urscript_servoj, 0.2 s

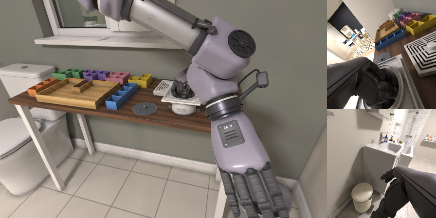R joints 38 -17 22 113 48 -52, 606 -69 133, 41 15 -90, 35 -94 0, 96, tips 15 -12 123, 26 105 124, 5 106 125, -16 106 122, -40 102 103. L joints 13 9 53 24 -100 -158, 301 330 69, 0 0 -100, 87 49 0, 31, tips 15 -24 125, 23 -70 125, 5 -70 125, -11 -40 66, -27 -37 59. Torso joints 774. Base. Camera 553 -344 427, -40 76 -51, 90 44 -3
servoj([0.6689, -0.2981, 0.3754, 1.9709, 0.8442, -0.9094]) # right
rq_move(0) # right
set_thumb([0.015, -0.012, 0.123]) # right
set_index([0.026, 0.105, 0.124]) # right
set_middle([0.005, 0.106, 0.125]) # right
set_ring([-0.016, 0.106, 0.122]) # right
set_little([-0.040, 0.102, 0.103]) # right
servoj([0.2199, 0.1540, 0.9229, 0.4126, -1.7479, -2.7572]) # left
rq_move(172) # left
set_thumb([0.015, -0.024, 0.125]) # left
set_index([0.023, -0.070, 0.125]) # left
set_middle([0.005, -0.070, 0.125]) # left
set_ring([-0.011, -0.040, 0.066]) # left
set_little([-0.027, -0.037, 0.059]) # left
set_torso([0.774])
set_base([0.000, 0.000, 0.0000])

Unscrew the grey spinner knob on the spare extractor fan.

servoj([0.6599, -0.2977, 0.3926, 1.9765, 0.8461, -0.9209]) # right
servoj([0.2216, 0.1553, 0.9170, 0.4179, -1.7425, -2.7520]) # left
rq_move(199) # left
set_thumb([0.015, -0.030, 0.125]) # left
set_index([0.023, -0.065, 0.125]) # left
set_middle([0.005, -0.065, 0.125]) # left
set_ring([-0.012, -0.041, 0.065]) # left
set_base([0.000, 0.000, 0.0002])
